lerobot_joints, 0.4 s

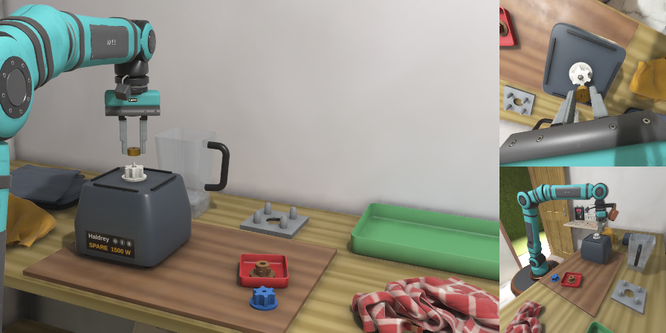R joints 9 8 85 0 87 -20, 734 -105 232, 0 0 -100, -19 98 0, 27. Camera -452 -322 539, 96 -3 -28, -2 -100 3
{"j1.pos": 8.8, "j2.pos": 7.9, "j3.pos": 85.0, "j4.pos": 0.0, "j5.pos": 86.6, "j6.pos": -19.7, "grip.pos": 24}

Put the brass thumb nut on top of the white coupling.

{"j1.pos": 9.5, "j2.pos": 5.9, "j3.pos": 88.0, "j4.pos": 0.0, "j5.pos": 85.7, "j6.pos": -38.6, "grip.pos": 20}
